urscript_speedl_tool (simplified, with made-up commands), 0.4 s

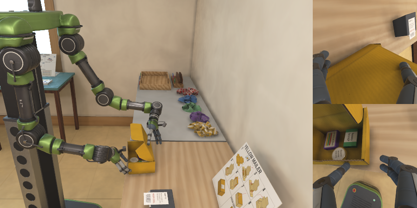R -147 854 1104, 57 78 25, 24 14 -96, 70, tips 0 -44 146, 12 43 147, -12 43 147. L 8 785 1232, 7 86 -51, -37 -45 -81, 126, tips 0 88 137, 12 -86 139, -12 -86 140. Base. Camera 1739, 1 39 92, 100 -3 0

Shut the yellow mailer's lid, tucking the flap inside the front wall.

right: speedl(in_tool([-0.035, -0.013, -0.074, 0.00, 0.00, 0.00]), a=5)
right: rq_move(112)
right: set_thumb([0.000, -0.003, -0.003])
right: set_index([0.000, 0.000, 0.000])
right: set_middle([0.000, 0.000, 0.000])
left: speedl(in_tool([-0.052, -0.001, 0.044, 0.00, 0.00, 0.00]), a=5)
left: rq_move(0)
left: set_thumb([0.000, 0.000, 0.000])
left: set_index([0.000, 0.000, 0.000])
left: set_middle([0.000, 0.000, 0.000])
set_base([0.000, 0.000, 0.000])
